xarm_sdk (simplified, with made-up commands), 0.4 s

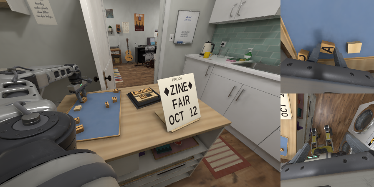R 300 -163 430, 0 0 -100, 0 -100 0, 110. L 203 738 35, 0 0 -100, -80 -60 0, 39. Base. Head 45 32. Camera 103 63 411, 60 60 -52, 71 -71 0
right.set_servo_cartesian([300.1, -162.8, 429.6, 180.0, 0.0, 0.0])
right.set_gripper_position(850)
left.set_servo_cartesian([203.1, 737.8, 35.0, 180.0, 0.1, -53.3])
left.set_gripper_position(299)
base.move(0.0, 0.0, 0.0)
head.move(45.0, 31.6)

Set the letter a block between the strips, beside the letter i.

left.set_servo_cartesian([203.3, 737.9, 53.3, 180.0, 0.1, -53.2])
left.set_gripper_position(253)
head.move(44.9, 31.6)
